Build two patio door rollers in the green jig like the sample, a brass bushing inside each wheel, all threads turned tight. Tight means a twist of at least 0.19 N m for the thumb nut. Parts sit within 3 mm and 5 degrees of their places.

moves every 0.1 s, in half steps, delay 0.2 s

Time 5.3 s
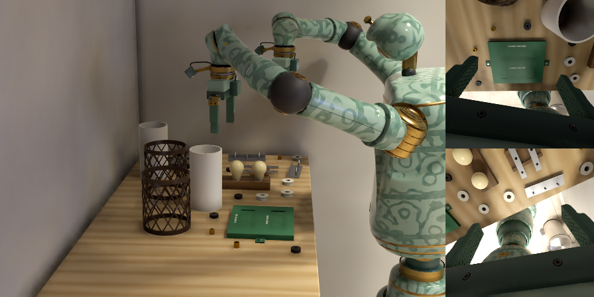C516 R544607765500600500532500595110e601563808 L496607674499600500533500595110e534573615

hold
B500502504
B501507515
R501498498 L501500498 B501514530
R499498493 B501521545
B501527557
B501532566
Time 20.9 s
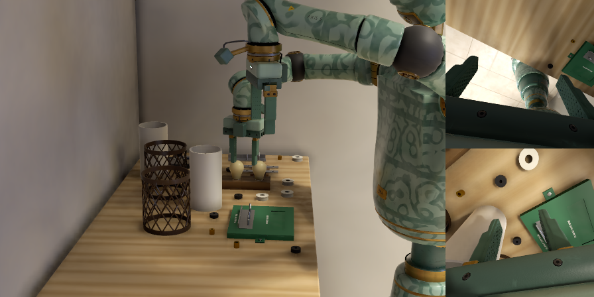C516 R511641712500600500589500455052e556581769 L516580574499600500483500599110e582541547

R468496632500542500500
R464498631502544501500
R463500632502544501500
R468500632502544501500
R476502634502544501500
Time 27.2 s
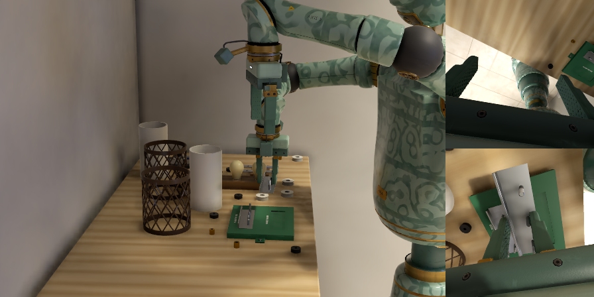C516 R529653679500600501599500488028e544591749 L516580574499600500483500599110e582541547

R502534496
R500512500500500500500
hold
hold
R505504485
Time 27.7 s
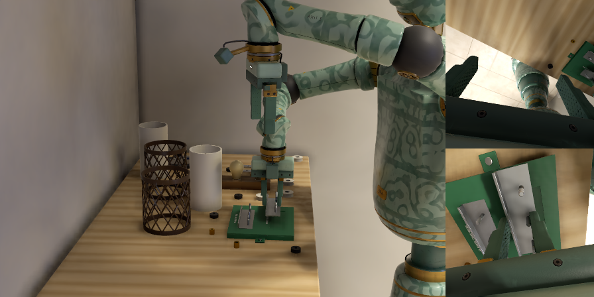C516 R530662676500600500600500491028e544596746 L516580574499600500483500599110e582541547

R510512467
R514518458501500503500
R513516460
R509514475
R504512491
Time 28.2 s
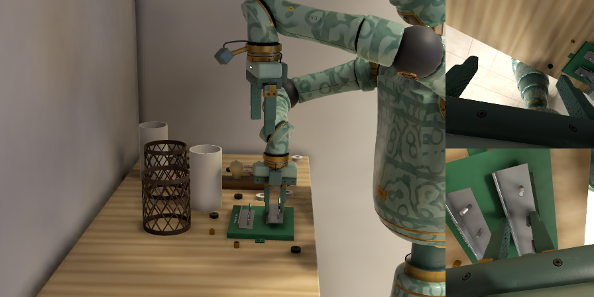C516 R532665668499600501600501491028e542599739 L516580574499600500483500599110e582541547

R502508501
R500504500
R500504500
R500504500
hold
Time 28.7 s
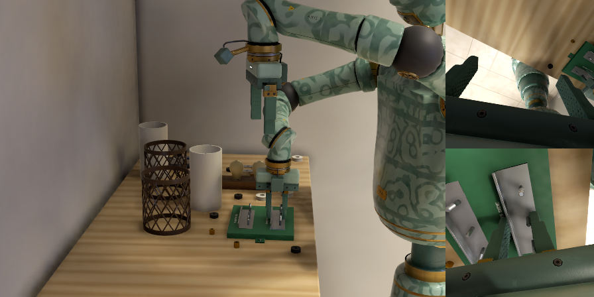C516 R532668667499600501600501491028e542601738 L516580574499600500483500599110e582541547

hold
R500500500500500500512
hold
hold
hold
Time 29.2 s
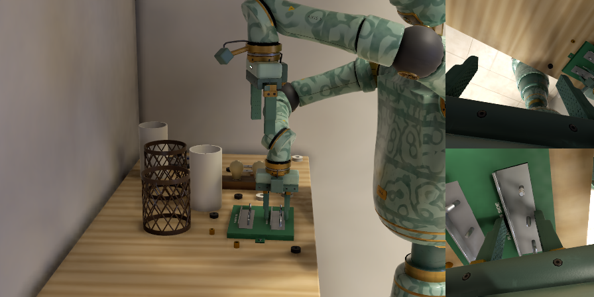C516 R532668667499600501600501491040e542601738 L516580574499600500483500599110e582541547

R502486501
R502464501
R499452497
R495454491500498500500
R473464466500488500494
R446472428501472498500
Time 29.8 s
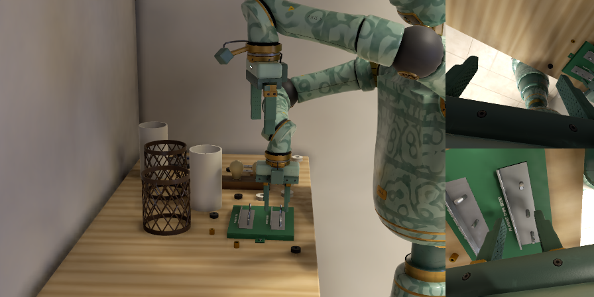C516 R532660667499600500600501491040e541596738 L516580574499600500483500599110e582541547

R424480399501458498500
R416490388500448500500
R418502389500446500500
R423514398497452501500
R439524421497466501500
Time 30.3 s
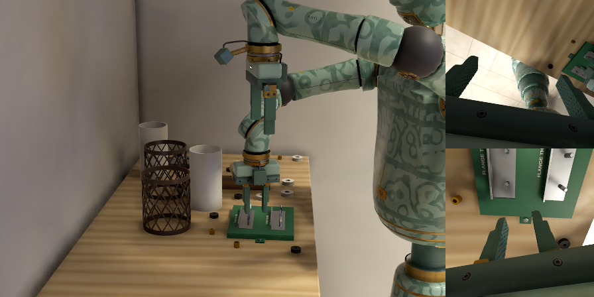C516 R514656643501600501596499527034e536590710 L516580574499600500483500599110e582541547

R466532454499480502500
R487528481
R495514496
hold
hold
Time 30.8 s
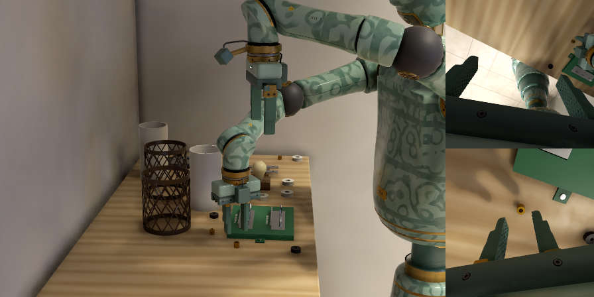C516 R505662631501600501590499544034e540592693 L516580574499600500483500599110e582541547

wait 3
R502500501
hold
R502500501
hold
hold
R503524503
R507546505
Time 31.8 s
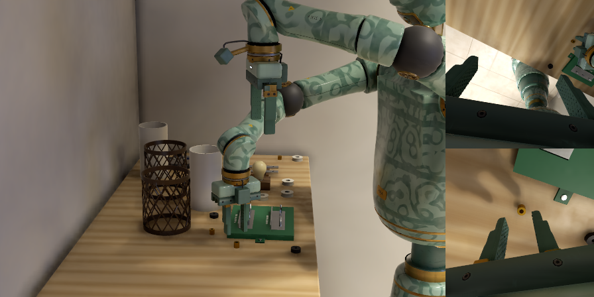C516 R505662631500600500590500543034e540592693 L516580574499600500483500599110e582541547

R507546503
R504530502
R502518501
R500510500500500500473
R500504500
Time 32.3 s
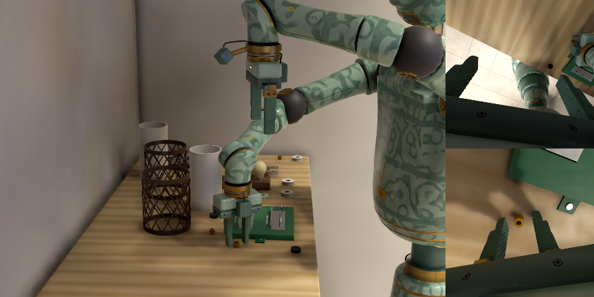C516 R506672632500600500590500543034e541598692 L516580574499600500483500599110e582541547

hold
hold
R500496500e505506504
R500482500500500500494
R501462503500496500500
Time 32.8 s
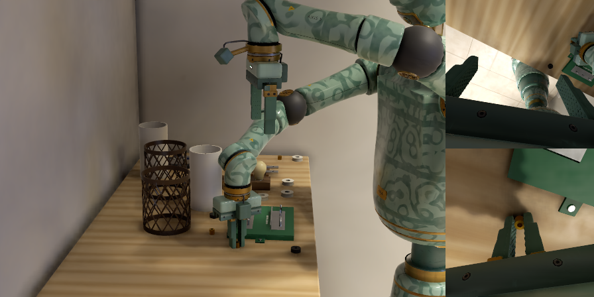C516 R506671632500600500590500543013e542598692 L516580574499600500483500599110e582541547

R503436512500482500500
R506422527500468500500
R508434552500458500500
R513458576501450498500
R517478599501438498500
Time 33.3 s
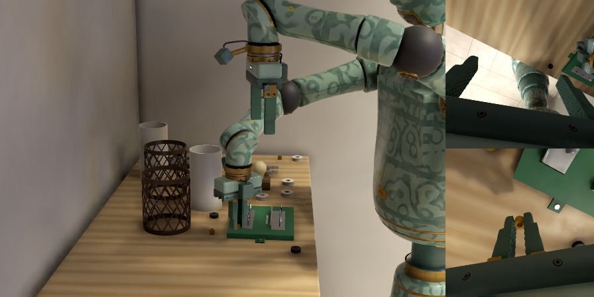C516 R507656639499600500577501564013e537590702 L516580574499600500483500599110e582541547

R519490616501428498500
R522498623501424498500
R523504622501428498500
R521512612501440498500
R517520595502454496500e525504583
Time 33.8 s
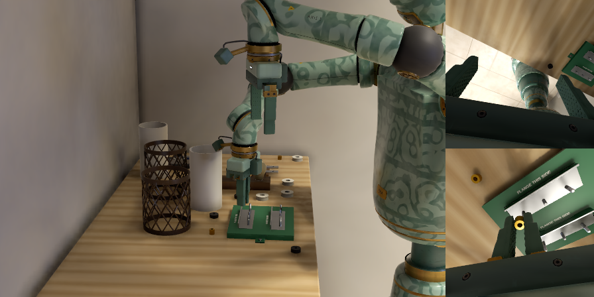C516 R512655668499600499526501597013e537583732 L516580574499600500483500599110e582541547

R512524562501474498500e519512552
R508522532501490498500
R502512510
hold
hold
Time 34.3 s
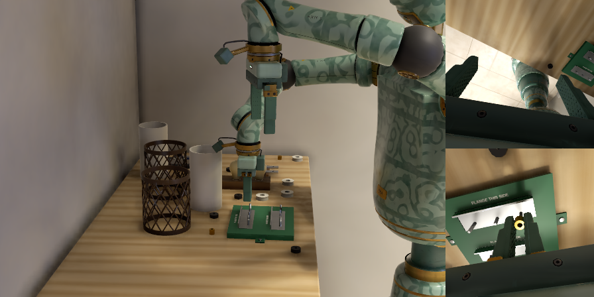C516 R513660680501600500510500600013e541585744 L516580574499600500483500599110e582541547

hold
R502500501
R506500501
R511502500
R512504499
R509506500
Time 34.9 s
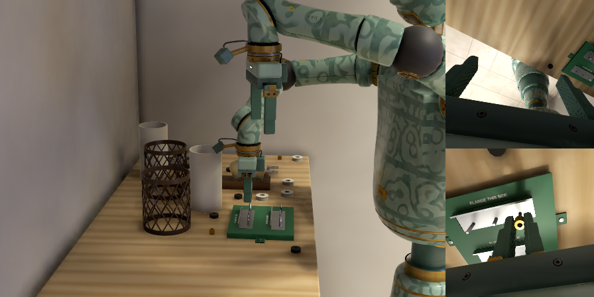C516 R514660680500600500510500600013e541585744 L516580574499600500483500599110e582541547

R504508500
R502510501
R500508500
R502506501
R502506501
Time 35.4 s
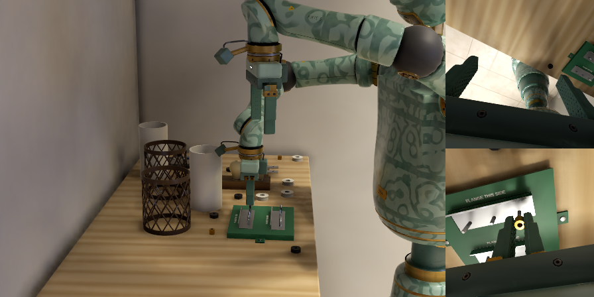C516 R515662680501600500510500600013e541586744 L516580574499600500483500599110e582541547

R500508500
R500510500
R502510501
R502508501
R502506501
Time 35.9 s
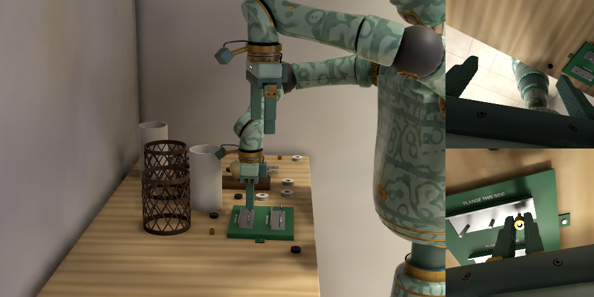C516 R515665680501600500510500600013e541587744 L516580574499600500483500599110e582541547

R500500500
hold
hold
hold
R502498501
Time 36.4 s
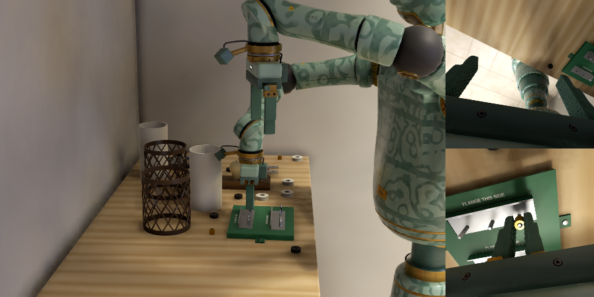C516 R515665680501600500510500600013e541587744 L516580574499600500483500599110e582541547

hold
hold
R503500499
hold
hold
R502500501
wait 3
R500500500
hold
hold
R503498499
hold
R502500501
R502504501
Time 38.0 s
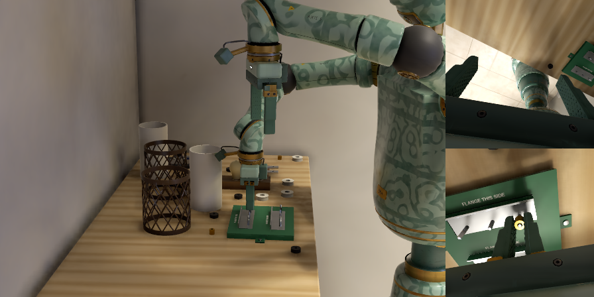C516 R515665679500600500510500600013e541588743 L516580574499600500483500599110e582541547

R502508501
R502510501
R502510501
R502508501
hold
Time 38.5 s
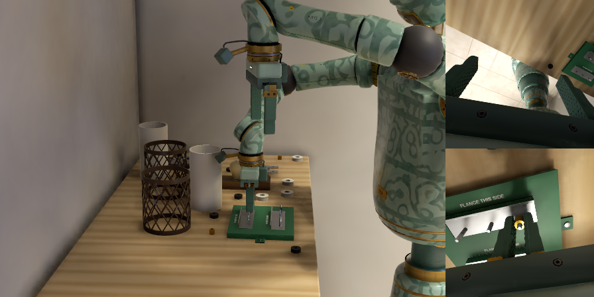C516 R515667679500600500510500600013e541589743 L516580574499600500483500599110e582541547

R502502501
R502502501
hold
hold
R502500501500500500510
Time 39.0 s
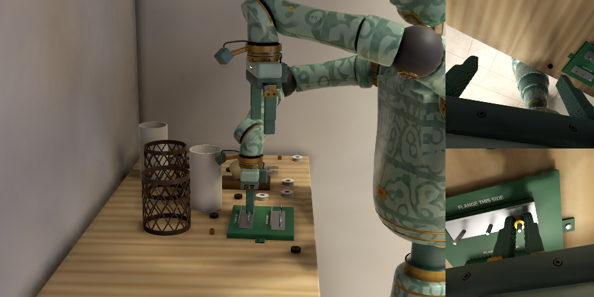C516 R515668679500600500510500600013e541589743 L516580574499600500483500599110e582541547

R502500501500500500509
hold
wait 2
R500484500
R500462500500500500512
R500430509500502500500
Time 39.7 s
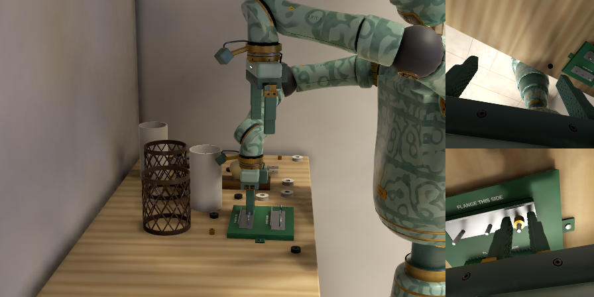C516 R516667680500600500510500600022e541589743 L516580574499600500483500599110e582541547

R499398526500506500500
R496394559500514500500
R494416598502522501500
R495446625500530500500
R496468638501534498500
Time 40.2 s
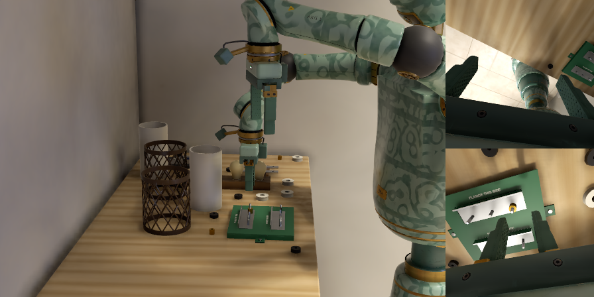C516 R515647688500600500516500599034e545576755 L516580574499600500483500599110e582541547

R499482642501538498500
R505488642503540499500
R511492643502542501500
R518494642502544501500
R523496641501546498500
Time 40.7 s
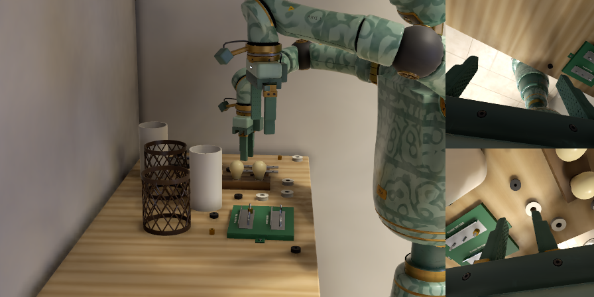C516 R515640727500600500550501587034e565574778 L516580574499600500483500599110e582541547

R527496641501546498500
R531500638502546501500
R535502638502546501500
R540504636503546499500
R545504636503544499500
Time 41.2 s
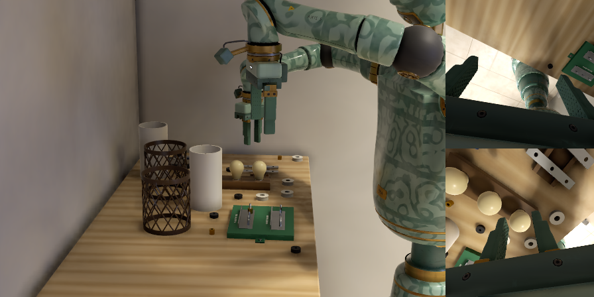C516 R521640759500600499578501562034e589576790 L516580574499600500483500599110e582541547

R551506632503542499500
R559510629502540501500
R562516626502538501500e560510507 Le500500500
R564524622501534498500e551512503
R560546607501530498500
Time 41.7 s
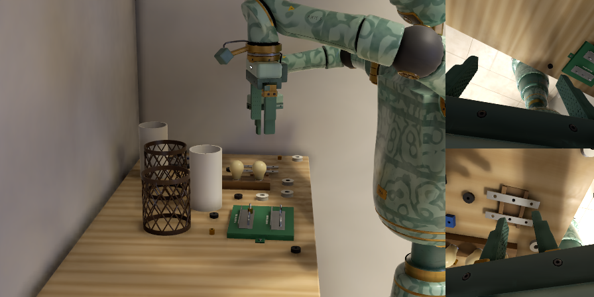C516 R534642793500600500596500528034e607577793 L516580574499600500483500599110e582541547

R554574591503526499500
R537582565502520501500
R518570534
R506546511
hold
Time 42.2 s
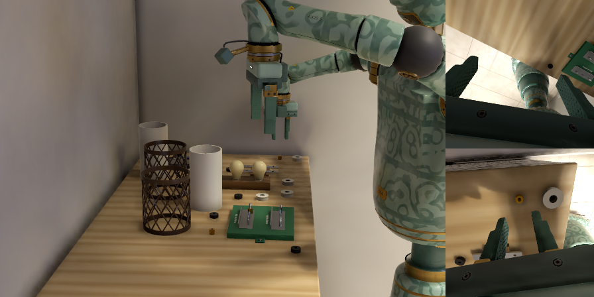C516 R547659817500600499600500505034e610579793 L516580574499600500483500599110e582541547

R501504498502500501500
hold
hold
R500502500
R496524498
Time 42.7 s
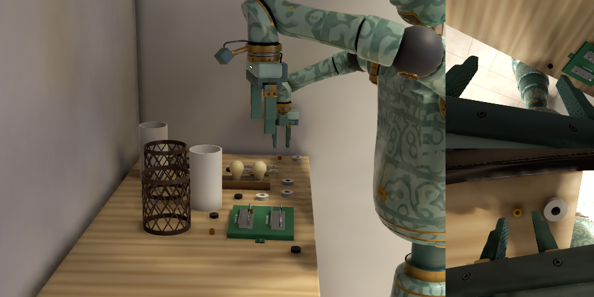C516 R547662817500600500600500505034e610579793 L516580574499600500483500599110e582541547

R493546495
R493546495
R498532499
R500516500
R502508501500502500474
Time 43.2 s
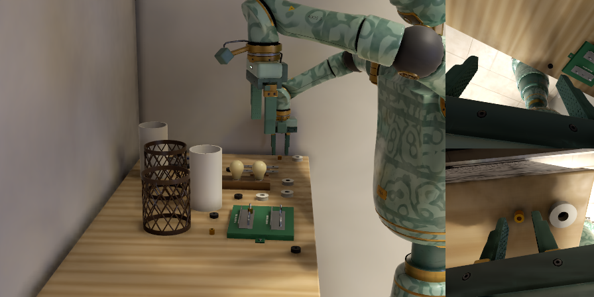C516 R546670816500600500600500505034e604579793 L516580574499600500483500599110e582541547

hold
R501502498500500500500
hold
R501498498
R501480498
R498454495
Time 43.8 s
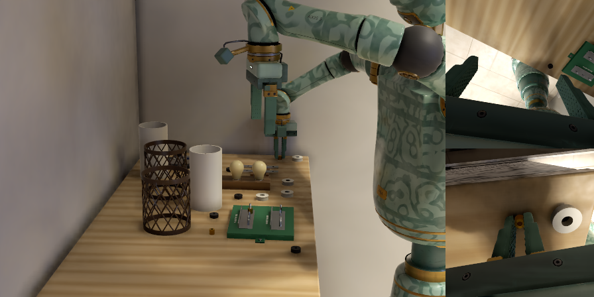C516 R546672816500600500600500504013e603579793 L516580574499600500483500599110e582541547

R489422475500494500500
R475404452500486500500
R460412421500480500500
R449436399498474499500
R441460382498470499500
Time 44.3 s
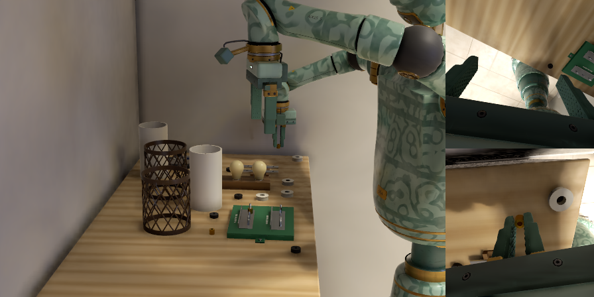C516 R542655810499600501599501511013e610577793 L516580574499600500483500599110e582541547

R441478376498468499500
R445486373500466500500
R449490373500464500500
R453492370498462499500
R456494367498460499500
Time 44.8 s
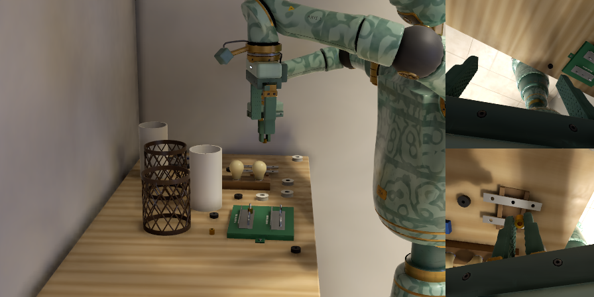C516 R528647779500600501592500538013e596576792 L516580574499600500483500599110e582541547

R462496367497460501500e418492473
R465496366497458501500e414494462
R467496367499458502500e411496454
R473500363500458500500e412500448
R475500364498460499500
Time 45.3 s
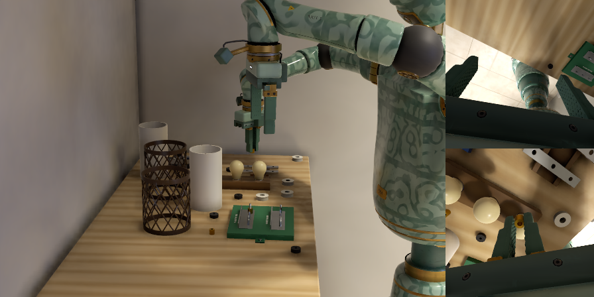C516 R517646744500600500573500569013e574576783 L516580574499600500483500599110e582541547

R479502364498460499500
R482504363497462501500
R486504363499462502500
R490506364499464502500
R495508362500466500500
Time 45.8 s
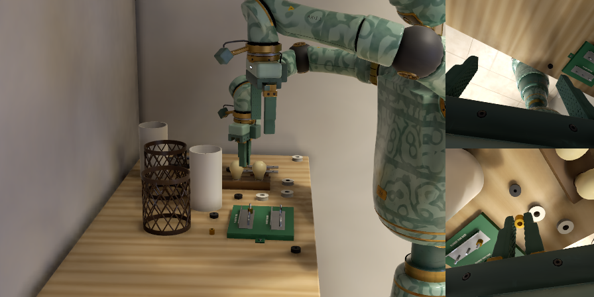C516 R512646709500600500544500590013e551576764 L516580574499600500483500599110e582541547

R502512363498470499500
R505518365497472501500
R505530371497476501500
R503540383499480502500
R504546421499488502500
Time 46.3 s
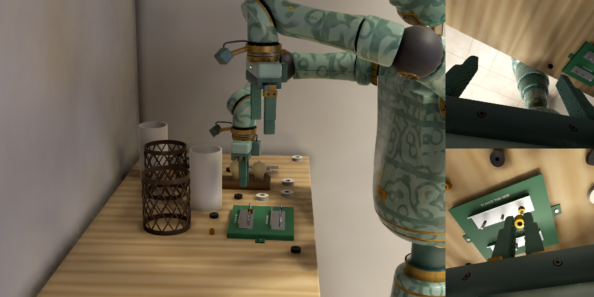C516 R511651670500600500515500599013e537580735 L516580574499600500483500599110e582541547

R503542460
R501526487
R500510500
hold
hold
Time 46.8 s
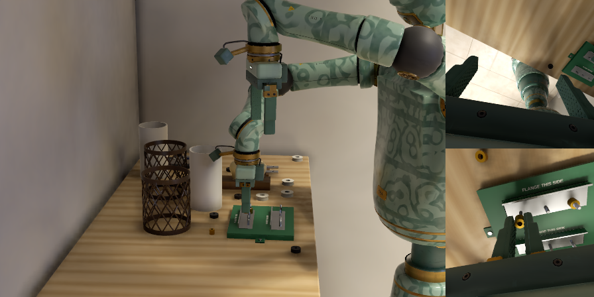C516 R512659659500600500509500600013e536585724 L516580574499600500483500599110e582541547

hold
R504500500
R509502500
R511506500
R505508502
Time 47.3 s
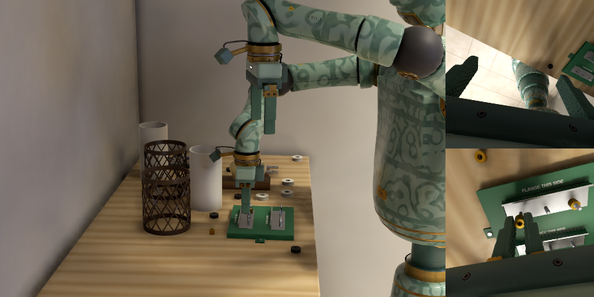C516 R512660659500600500509500600013e536585724 L516580574499600500483500599110e582541547

R502508501
R500508500
R502508501
R502506501
R502506501
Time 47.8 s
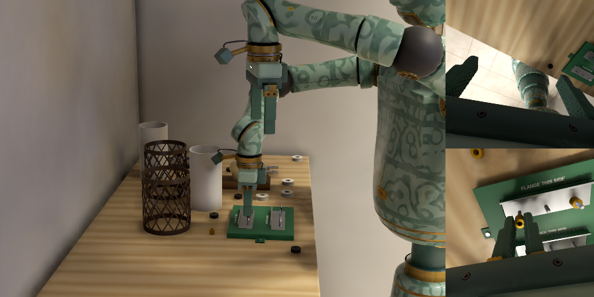C516 R513662659500600500509500600013e536587724 L516580574499600500483500599110e582541547

R500508500
R500510500
R500508500
R502506501
R502498501
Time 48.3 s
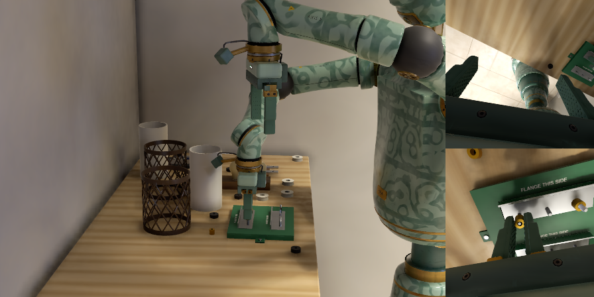C516 R513664659500600500509500600013e536588724 L516580574499600500483500599110e582541547

hold
R500500500
R500500500
hold
hold
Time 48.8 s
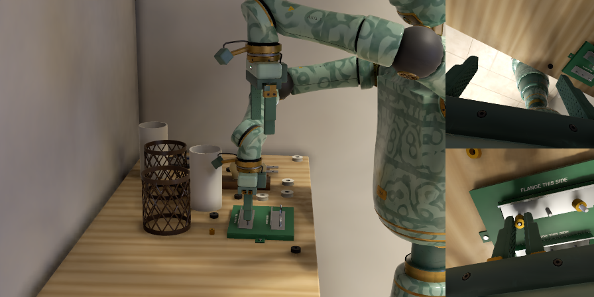C516 R513664659500600500509500600013e536588724 L516580574499600500483500599110e582541547

hold
R503500499
R503502499
hold
R499500502
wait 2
R500498500
hold
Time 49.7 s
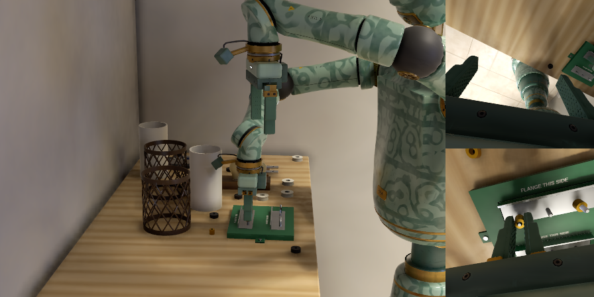C516 R513664659500600500509500600013e536588724 L516580574499600500483500599110e582541547

R501498498
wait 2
R502500501
R502504501
R502506501
R502506501
R500506500
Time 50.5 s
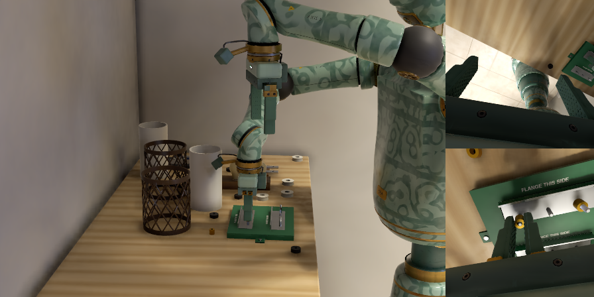C516 R513665658500600500509500600013e536588724 L516580574499600500483500599110e582541547

R500510500
R502510501
R502508501
hold
R500502500
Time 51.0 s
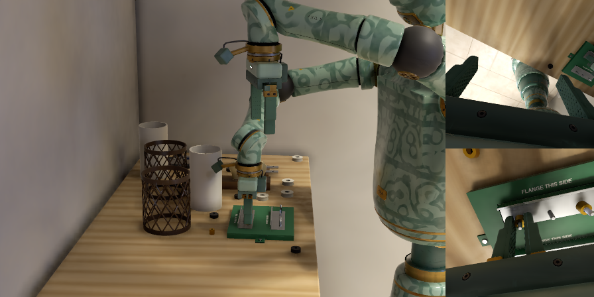C516 R513667659500600500510500600013e536590723 L516580574499600500483500599110e582541547

hold
hold
R500502500500500500510
R500502500500500500509
R502500501
R502498501
